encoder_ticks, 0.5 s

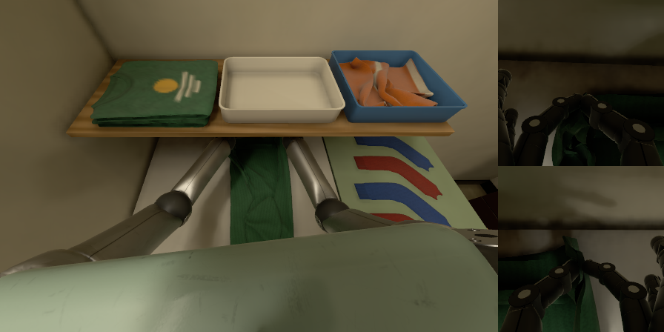R joints 22 6 -14 80 9 -67 96, 714 -233 846, 57 -11 -82, -6 -99 10, 0, tips 0 -9 146, 23 78 145, 0 8 147, -23 78 145. L joints 34 -5 -36 62 16 -63 102, 736 17 848, 59 3 -81, -10 -99 -11, 0, tips 0 7 144, 23 -78 145, 0 -4 148, -23 -78 146. Torso joints 800. Base. Head -6 59. Camera 123 -8 1511, 51 -6 -86, -11 -99 0
2293,2120,1888,2961,2155,1284,3139,0,0,-9,146,23,78,145,0,8,147,-23,78,145,2432,1986,1643,2754,2235,1329,3211,0,0,7,144,23,-78,145,0,-4,148,-23,-78,146,800,0,0,2048,1976,2717

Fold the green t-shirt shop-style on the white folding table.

2293,2120,1889,2962,2155,1284,3139,0,0,25,122,23,77,145,0,-40,108,-23,78,145,2449,1971,1625,2728,2251,1358,3218,0,0,-6,137,23,-77,145,0,23,132,-23,-77,146,800,0,0,2048,1976,2717
